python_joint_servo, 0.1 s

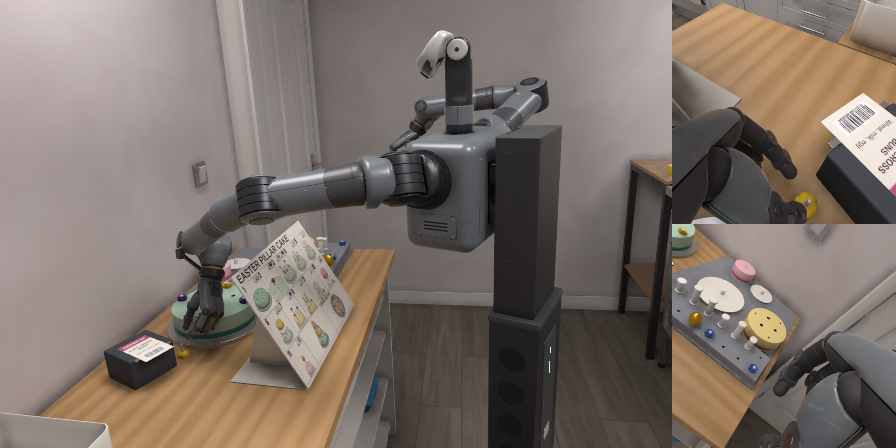R joints 75 127 -77 119 124 -49 -22, 458 -458 322, -1 0 -100, 90 43 -1, 22, tips 17 20 124, 26 73 125, 6 43 75, -13 40 67. L joints 73 58 -97 61 -101 83 18, 591 426 74, 44 40 -80, 89 -31 33, 11, tips 17 -27 124, 25 -65 125, 6 -44 75, -13 -40 66. Torso joints 731. Base. Camera -424 1127 671, 58 -76 -29, -81 -58 -8
right.servo_j([1.313, 2.212, -1.343, 2.078, 2.163, -0.863, -0.386])
right.gripper.move(0.022)
right.move_thumb(0.017, 0.020, 0.124)
right.move_index(0.026, 0.073, 0.125)
right.move_middle(0.006, 0.043, 0.075)
right.move_ring(-0.013, 0.040, 0.067)
left.servo_j([1.279, 1.011, -1.691, 1.061, -1.768, 1.457, 0.319])
left.gripper.move(0.011)
left.move_thumb(0.017, -0.027, 0.124)
left.move_index(0.025, -0.065, 0.125)
left.move_middle(0.006, -0.044, 0.075)
left.move_ring(-0.013, -0.040, 0.066)
torso.move(0.731)
base.move(0.000, 0.000, 0.000)

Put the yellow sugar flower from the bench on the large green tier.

right.servo_j([1.313, 2.213, -1.343, 2.079, 2.164, -0.863, -0.386])
right.gripper.move(0.023)
right.move_thumb(0.017, 0.019, 0.124)
right.move_middle(0.006, 0.044, 0.074)
right.move_ring(-0.013, 0.040, 0.066)
left.servo_j([1.275, 1.008, -1.692, 1.059, -1.769, 1.450, 0.320])
